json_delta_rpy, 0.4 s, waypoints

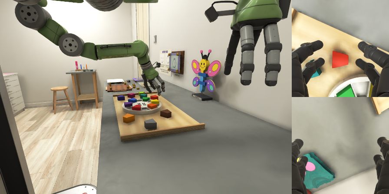R 524 -408 218, 0 0 -100, 66 75 0, 126, tips 18 -74 147, 18 74 147, -18 74 147, -18 -74 147. L 601 129 64, 43 10 -90, 22 -98 0, 61, tips 18 39 147, 18 -39 147, -18 -39 147, -18 39 147. Base. Camera 195 -614 258, 40 88 -27, 91 -42 -2

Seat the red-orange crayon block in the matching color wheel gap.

{"right": {"position": {"x": 0.1, "y": -0.1, "z": -0.2}, "index": {"index_x": 0.0, "index_y": -0.1, "index_z": 0.0}, "middle": {"middle_x": 0.0, "middle_y": -0.1, "middle_z": 0.0}, "ring": {"ring_x": 0.0, "ring_y": 0.1, "ring_z": 0.0}}, "left": {"position": {"x": 0.8, "y": 0.0, "z": -19.1}, "grip": 0.30, "thumb": {"thumb_x": 0.0, "thumb_y": -12.8, "thumb_z": 0.0}, "index": {"index_x": 0.0, "index_y": 12.6, "index_z": 0.0}, "middle": {"middle_x": 0.0, "middle_y": 12.6, "middle_z": 0.0}, "ring": {"ring_x": 0.0, "ring_y": -12.6, "ring_z": 0.0}}, "base": {"forward": -0.1, "left": 0.1, "turn_left": 0.0}}
